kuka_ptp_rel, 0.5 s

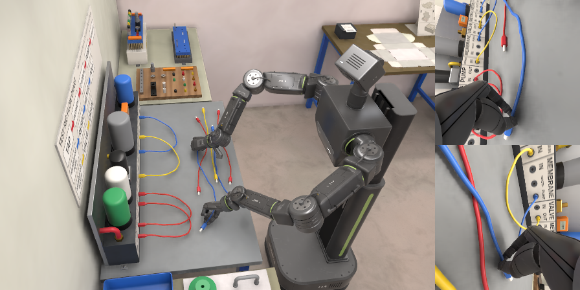R joints 87 27 -127 79 39 -65 71, 620 -261 12, 0 -57 -82, 100 -1 0, 0, tips 13 31 105, 13 46 106, 6 37 57, -8 34 52, -18 33 46. L joints 78 35 -111 88 21 -41 39, 624 157 12, 41 39 -82, -69 72 0, 0, tips 13 -30 104, 14 -45 106, 5 -37 57, -8 -34 52, -17 -33 47. Torso joints 712. Base. Camera 747 1012 1279, -13 -71 -69, -99 14 4

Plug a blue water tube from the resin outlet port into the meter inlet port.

R: PTP_REL {A1 3.52, A2 1.25, A3 1.43, A4 4.33, A5 1.91, A6 -3.26, A7 -1.68}
R: GRIP(0.2)
R: SET_thumb({thumb_x -1.6, thumb_y -8.3, thumb_z 4.8})
R: SET_index({index_x -1.4, index_y 9.1, index_z 5.6})
R: SET_middle({middle_x 0.0, middle_y 1.1, middle_z -3.7})
R: SET_ring({ring_x 0.2, ring_y 0.8, ring_z -3.6})
R: SET_little({little_x -0.3, little_y 1.2, little_z -2.0})
L: PTP_REL {A1 3.61, A2 0.76, A3 0.51, A4 3.95, A5 4.05, A6 -3.02, A7 -2.21}
L: GRIP(0.1)
L: SET_thumb({thumb_x -1.7, thumb_y 11.2, thumb_z 5.7})
L: SET_index({index_x -2.7, index_y -11.3, index_z 7.5})
L: SET_middle({middle_x 0.1, middle_y 0.0, middle_z -1.4})
L: SET_ring({ring_x 0.1, ring_y 0.1, ring_z -1.6})
L: SET_little({little_x -0.7, little_y -1.1, little_z -3.2})
